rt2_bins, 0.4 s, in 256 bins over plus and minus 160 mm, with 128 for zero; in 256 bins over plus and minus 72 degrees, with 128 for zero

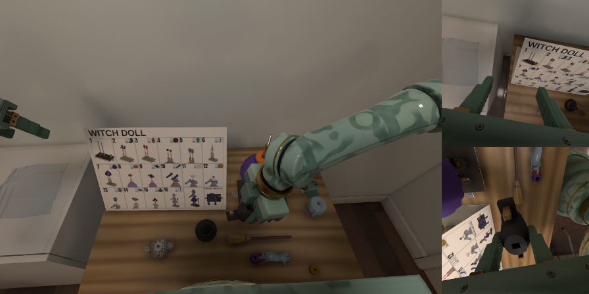R 288 -79 216, -4 25 -97, -99 -14 0, 39. L 425 395 374, 34 -4 -94, -9 -100 1, 68. Base. Head -3 52. Camera 124 -4 680, 61 -4 -79, -6 -100 0

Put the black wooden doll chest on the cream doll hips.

0 179 100 194 129 128 120 188 128 128 128 128 128 128 96 128 128 128 128 128
